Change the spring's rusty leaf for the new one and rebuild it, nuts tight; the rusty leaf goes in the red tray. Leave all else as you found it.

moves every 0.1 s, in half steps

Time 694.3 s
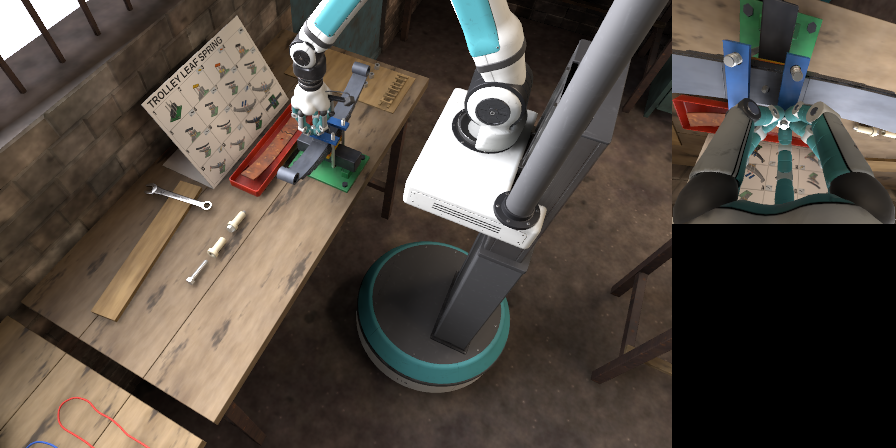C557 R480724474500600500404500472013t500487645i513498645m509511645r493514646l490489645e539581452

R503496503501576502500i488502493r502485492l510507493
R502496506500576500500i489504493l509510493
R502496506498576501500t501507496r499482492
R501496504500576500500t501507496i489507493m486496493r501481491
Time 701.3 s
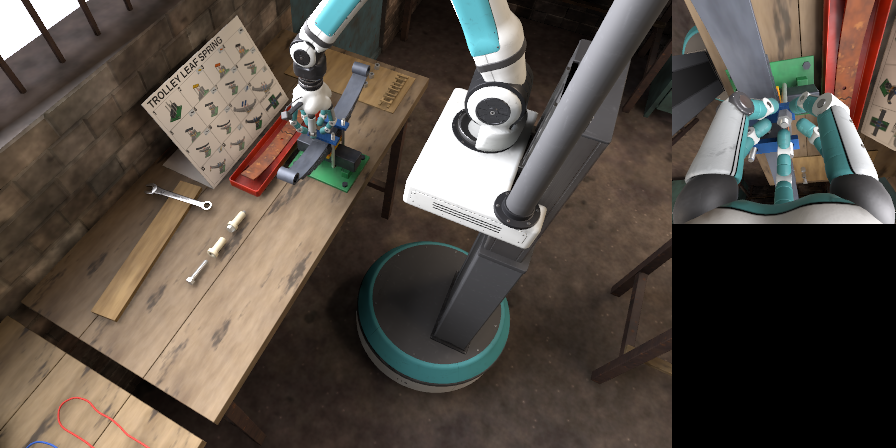C557 R480724475500600500491500600033t500476647i523492647m515520646r485520647l476492647e539581452

R503498501500396500500
R503498501500396500500
R503498501500396500500
R503498501500394500500
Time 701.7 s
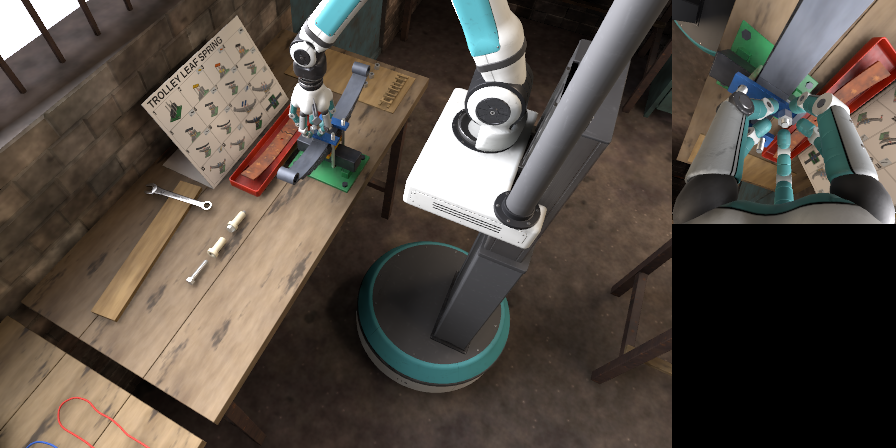C557 R480724475500600500422500563033t500476647i523492647m515520646r485520647l476492647e539581452

R503498501500394500500
R503498501500396500500
R504500501500396500500
R504500501500394500500
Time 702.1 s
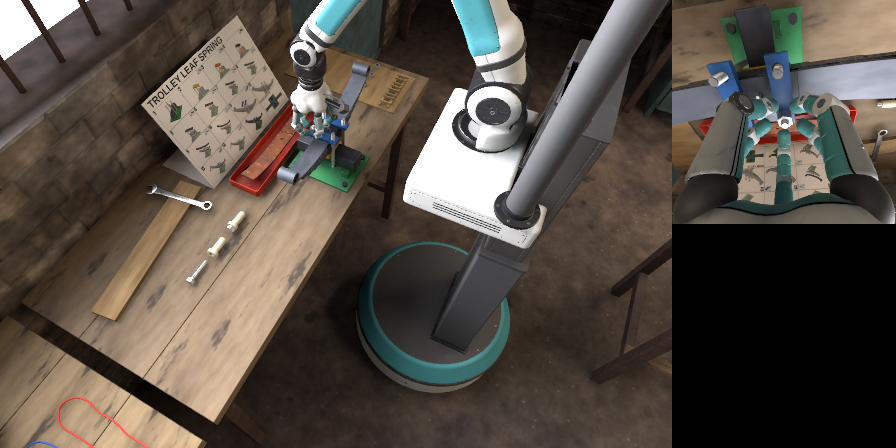C557 R480724475500600500401500488033t500476647i523492647m515520646r485520647l476492647e539581452

R503498501500394500500
R503498501500396500500
R503498501500396500500
R503498501500396500500
